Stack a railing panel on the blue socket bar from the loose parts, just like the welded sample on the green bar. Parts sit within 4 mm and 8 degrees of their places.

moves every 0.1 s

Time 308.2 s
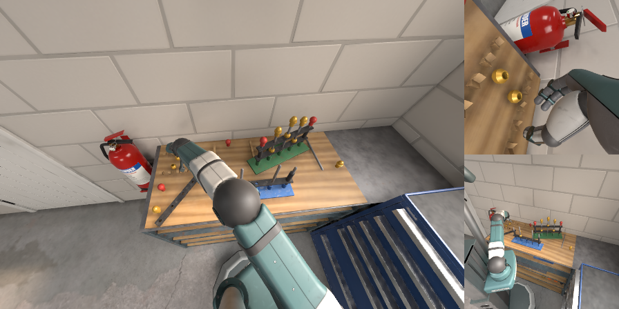C554 R431667370516587547405501531039t515519624i524573625m506573626e503582275 E553554

R464519512501497501500
R473517509501497501500
R485515505
R494515501
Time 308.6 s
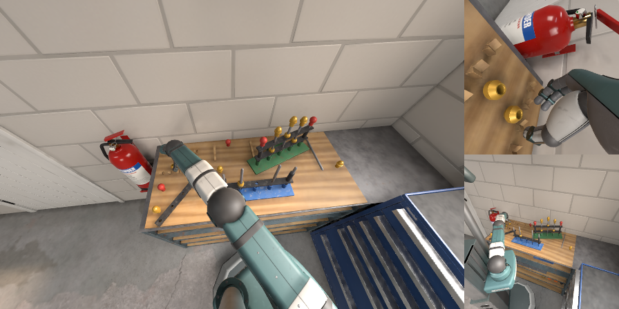C554 R422673373515587547404501528039t515519624i524573625m506573626e498601278 E553554

R499509500
R500503500
hold
hold
R500510499
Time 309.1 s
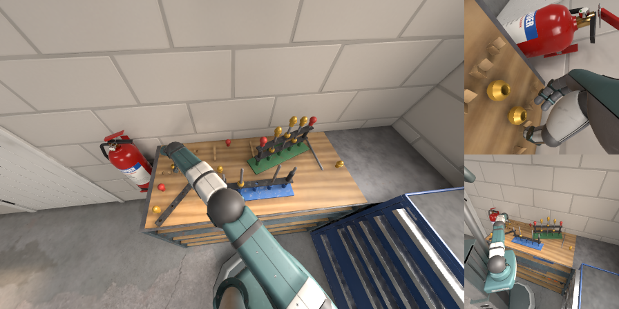C554 R422676373514587548404500528039t515519624i524573625m506573626e497603278 E553554

R500521499t500506500i500496500m500495500
R500524500
R500519500i500496500m500494500
R501511499t500504500i500496500m500494500
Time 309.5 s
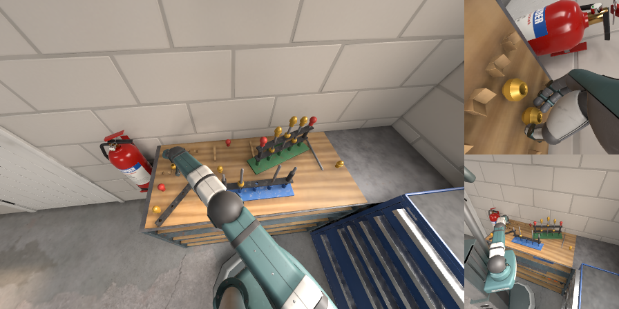C554 R422684373514587548404500528030t515524624i524570625m506569626e497609279 E553554

Rt500499500i500496500m500495500
Ri500496500m500494500
R500500500i500496500m500499499
R500500500500500500500i500496500
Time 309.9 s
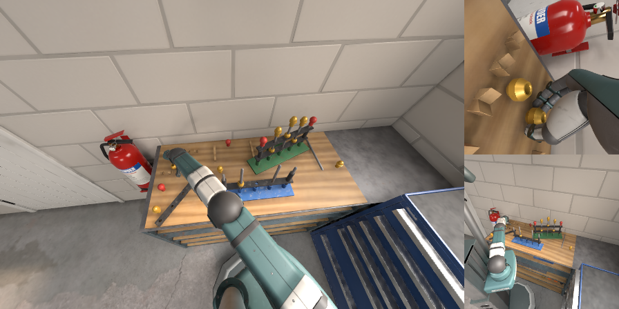C554 R422685373514587548404500528027t515523624i524565625m506564626e497609279 E553554

Ri500496500
R501498500i500495500
R501490500t500503500i499499500m500499500
R501481500t501508499i499498499m500497499
